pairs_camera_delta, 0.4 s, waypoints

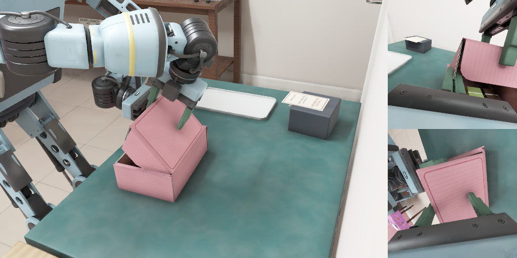R -66 -35 872, -34 68 65, 84 53 -11, 76. L -55 -44 965, 91 29 -29, -40 52 -75, 2. Base. Camera 583, -5 -84 -54

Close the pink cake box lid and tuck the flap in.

R: position x=+2 y=+3 z=-1 rotation rx=-0.6 ry=+0.9 rz=-0.3 grip=-1 | L: position x=+1 y=+0 z=+0 rotation rx=+0.3 ry=+0.0 rz=-0.4 grip=-2 | base forward=+0 left=+0 turn_left=+0.0
